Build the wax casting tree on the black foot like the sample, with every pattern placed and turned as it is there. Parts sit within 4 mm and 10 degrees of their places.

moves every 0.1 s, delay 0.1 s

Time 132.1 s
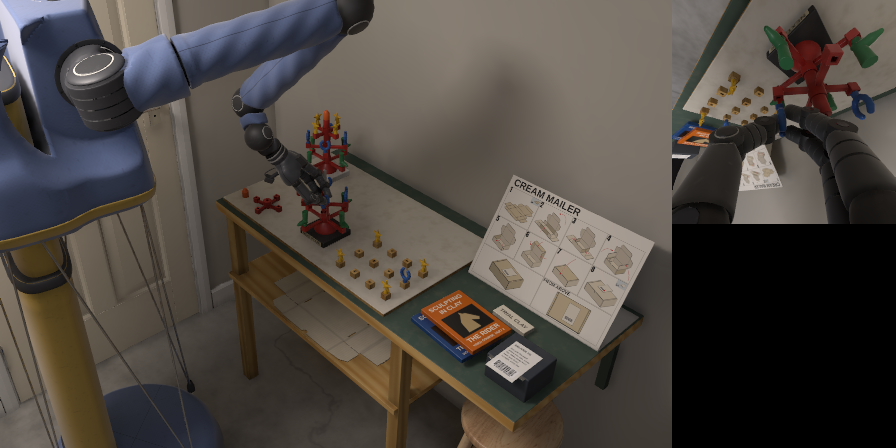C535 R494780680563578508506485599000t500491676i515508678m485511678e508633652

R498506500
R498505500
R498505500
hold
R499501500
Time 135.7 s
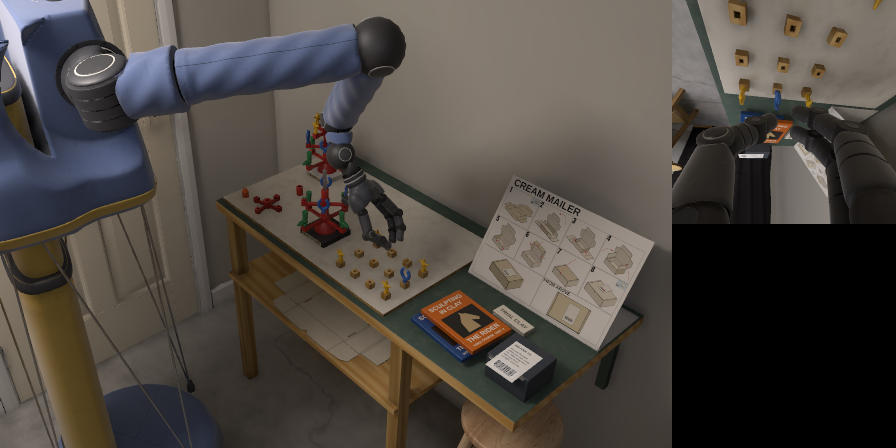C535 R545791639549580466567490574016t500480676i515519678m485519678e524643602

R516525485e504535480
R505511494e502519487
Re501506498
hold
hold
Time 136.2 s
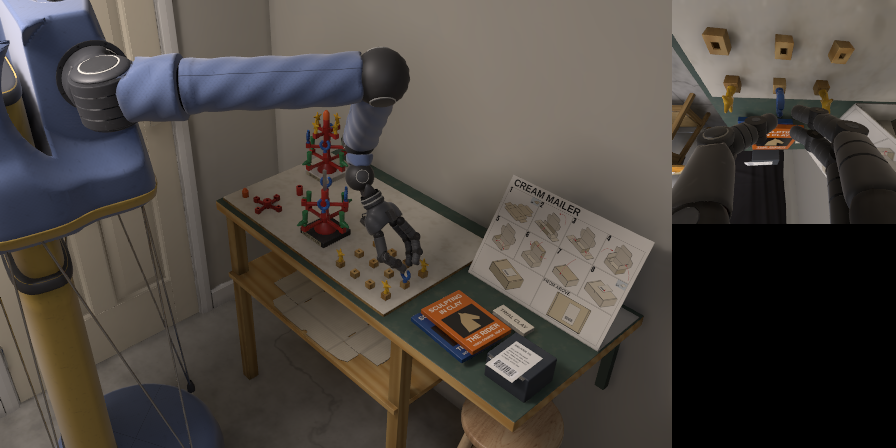C535 R551801634548579463571490570016t500480676i515519678m485519678e525652597

hold
R498505500t500496500i500504500m500503500
R497511500500499499500
R497514500m500503500
R497513501e500519496
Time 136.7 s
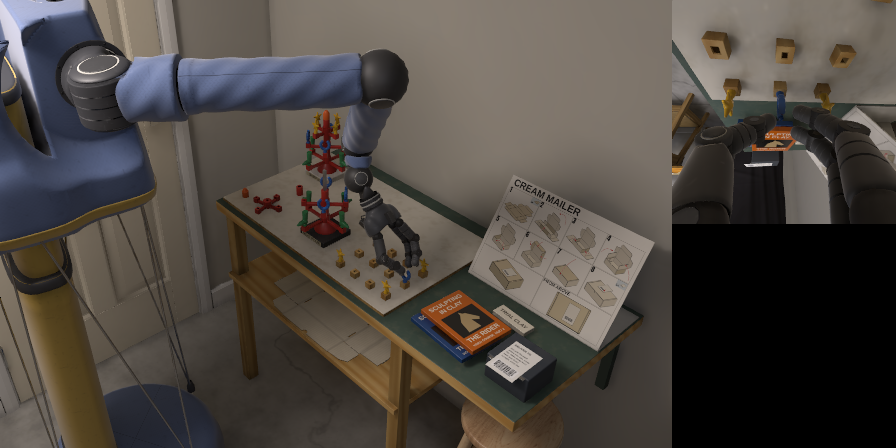C535 R551805634549579463570489571023t500476676i515522678m485522678e525655598

R498510501e501521490
R498506500e501518488
R499502499
hold
hold
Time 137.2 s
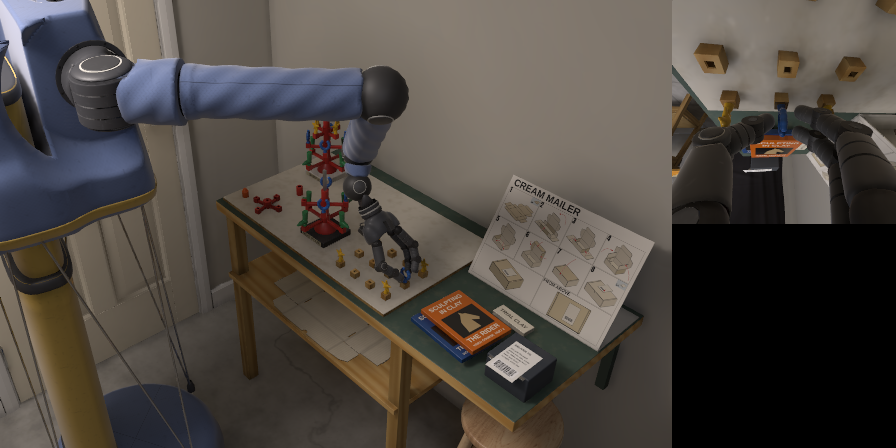C535 R551808634549579464570489571024t500476676i515523678m485522678e525661595

R498499501
hold
hold
hold
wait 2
R498498500
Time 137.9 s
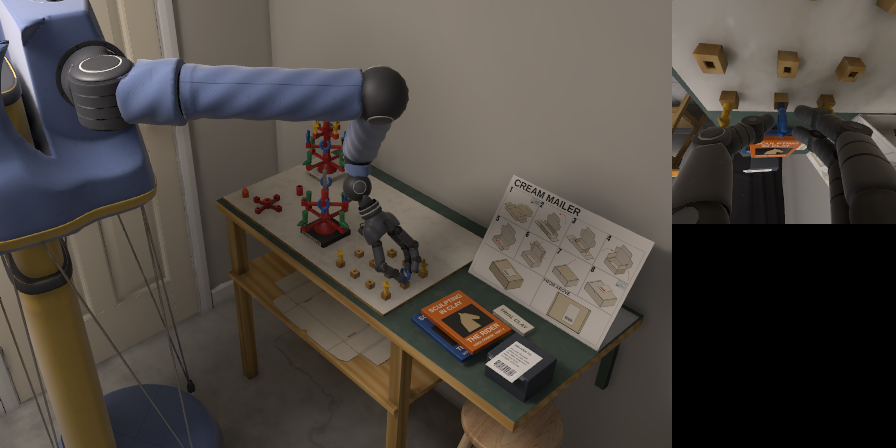C535 R550808634549579464570489571024t500476676i515523678m485522678e525661595

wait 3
Rt500504500i500495500m500495500
hold
Rt500504500i500495500
Rt500504500i500495500m500495500
Rt500504500i500495500m500495500
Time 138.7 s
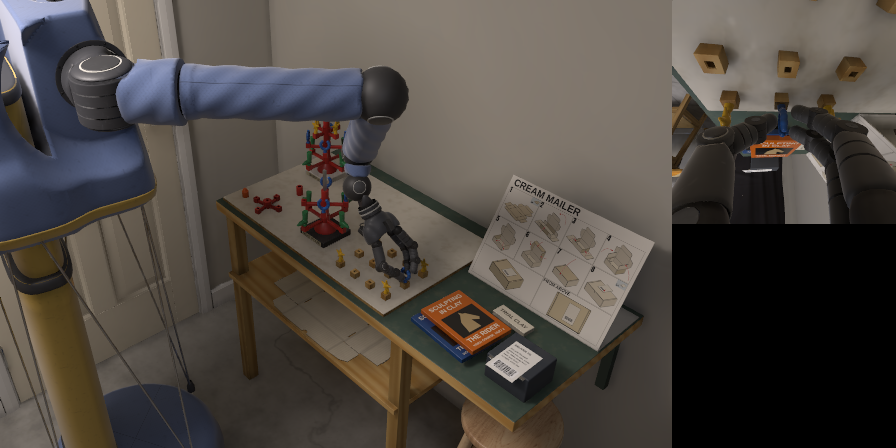C535 R550808634549579464570489571014t500481676i515517678m485517678e525661595

Rt500504500i500495500m500495500
Rt500504501i500495500m500495500
Rt500504501i500495500m500495500
Rt500504500i500495500m500495500
Rt500506500i500495500m500495500
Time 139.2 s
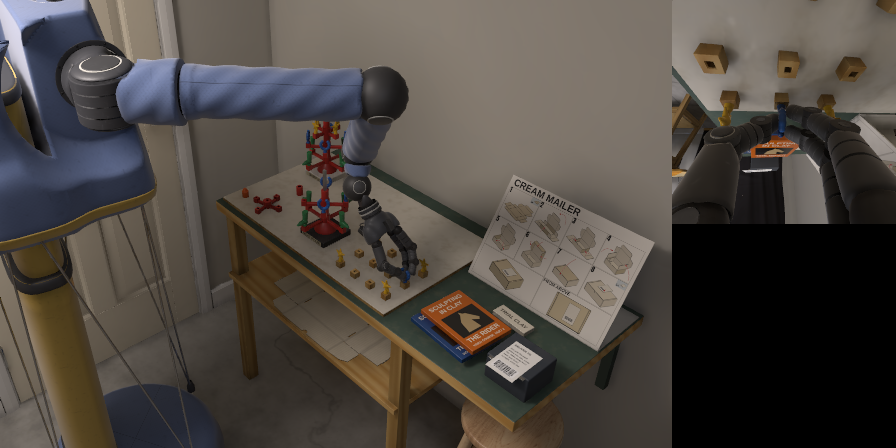C535 R550808634549579464570489571001t500487677i515511679m485510678e525661595

R499495500t500503499i500498499m500499499
R498489500t500506497i500495497m500496498
R495482503500499500500t500510494i500491495m500493496
R490476508500498501500t500510495m500492496
R483471515499494504500t500508497m500493497
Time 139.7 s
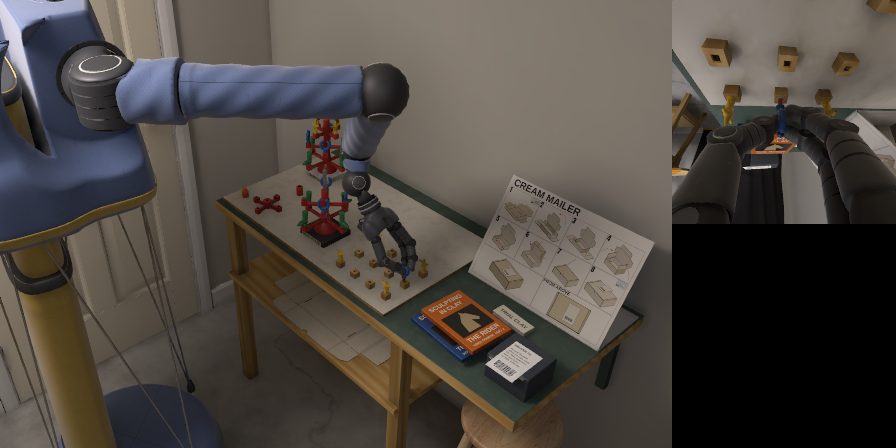C535 R549802635549579465569489572000t500491675i515509678m485508677e525657593

R475469521499488509500t500506498i500492497m500494498e499475492
R471469524499482513500m500493498
R470471524499478514500t500508497i500491497m500492497
R471473523500475514500t500509496i500490496
R472475523501472514500e497480471
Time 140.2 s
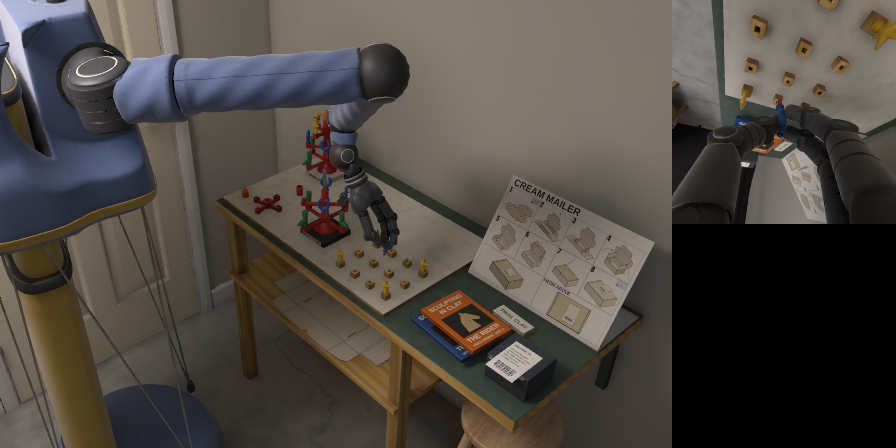C535 R535788647542588479542502591000t500490676i515509678m485508678e524645586

R473477522501471514500m500492496
R473478523502470513500e497497460
R474480522503469511500e496510451
R475481520505468510500e494508453
R474482520506467509500e493504458
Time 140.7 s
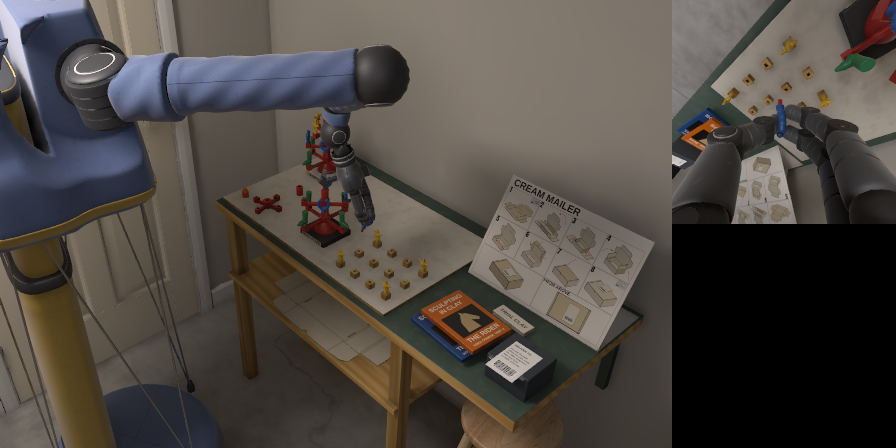C535 R520777659527596503483501599000t500490676i515509678m485508677e522642569

R475481521507467507500e492499460
R474483522508467505500
R474484522509467503500
R474484522510467502500
R473486521510468501500e492508468
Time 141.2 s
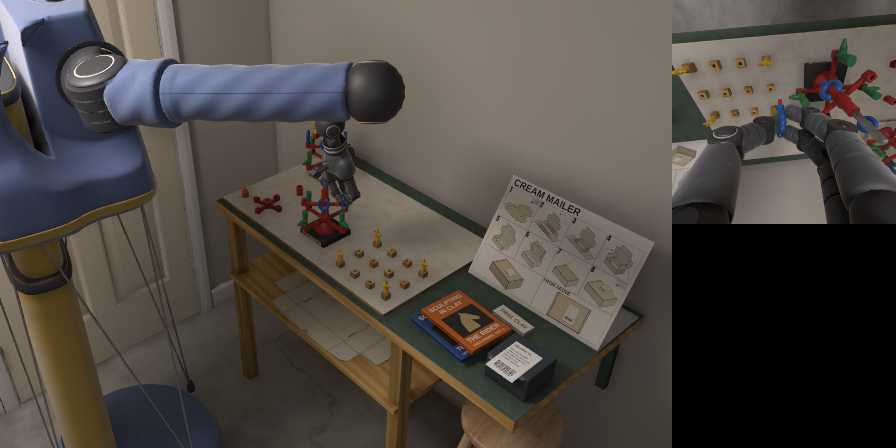C535 R507769671511595528432487572000t500490676i515509678m485508677e519643553

R472487522511469499500e493509473
R471488524513469497500e494511478
R469491526513470496500
R468494527514472495500
R466500528514474495500
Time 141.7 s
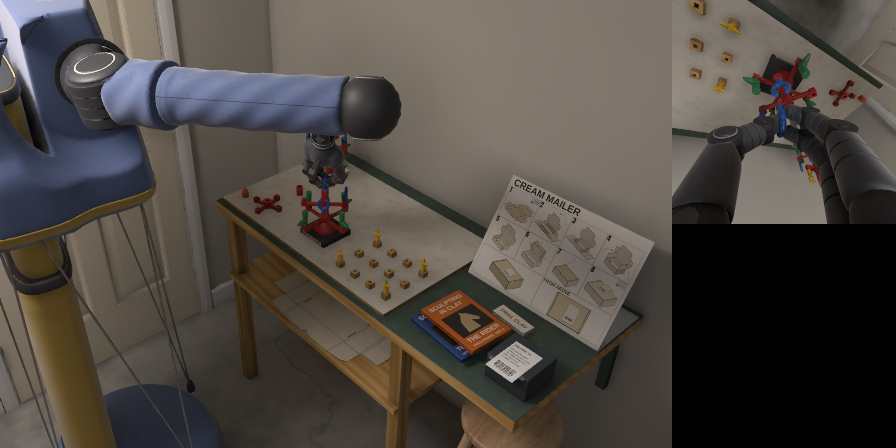C535 R493765683499588547406483529000t500490676i515509678m485508677e517647546

R466506528514476494500e500525497
R469520525512480494500e503529505
R476535519509486495500
R485534512506492497500
R492523505
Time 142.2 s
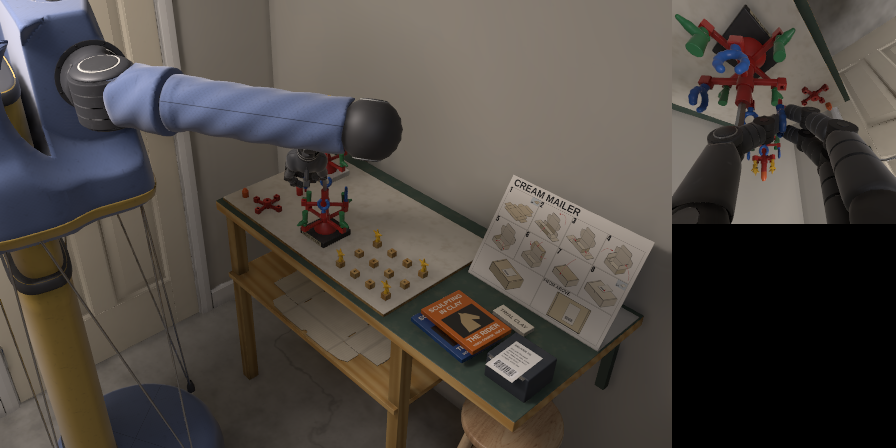C535 R479777695489580560401489496000t500490676i515509678m485508677e519661550

R497508501
R499501500501500500500t500507497m500493497
Rt500505499i500492497m500495498
R499499500
Rt500505498
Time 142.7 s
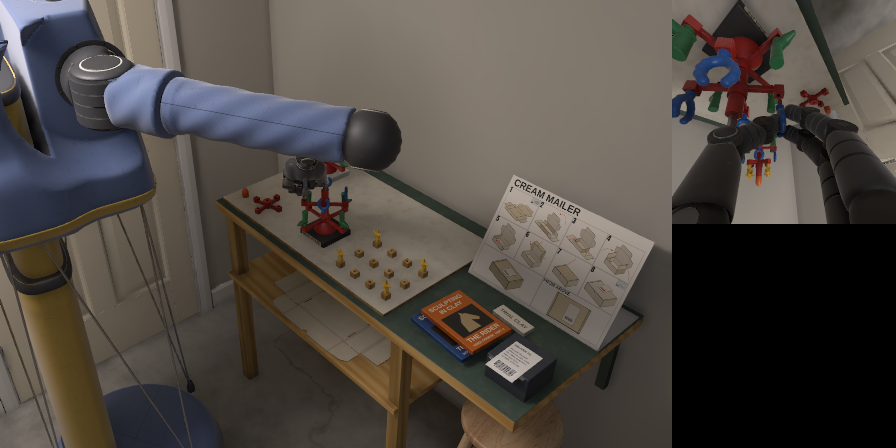C535 R479778695489579560401489496000t500490676i515509678m485508678e519663550

hold
hold
R499499501
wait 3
R498501501500498500500
R498502501501497499500
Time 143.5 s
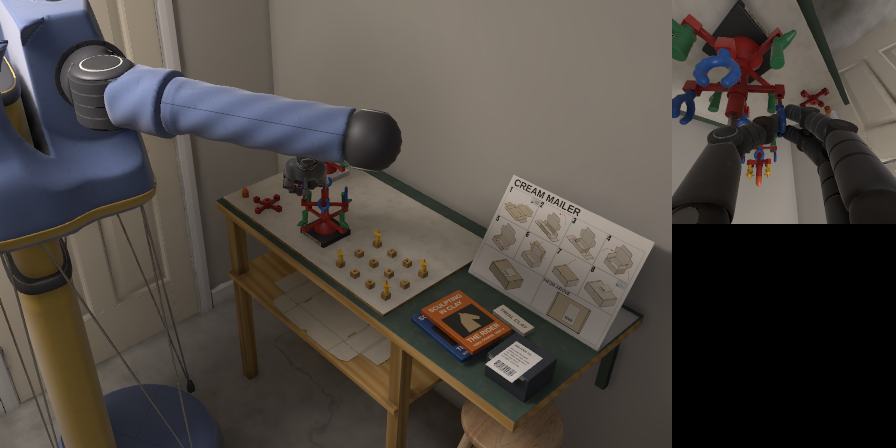C535 R479778695489579560401489496000t500490676i515509678m485508678e519664550

R498502501501497499500
R498501500e500498498
R499502500e500498500
R499503500e499502500
R498505500
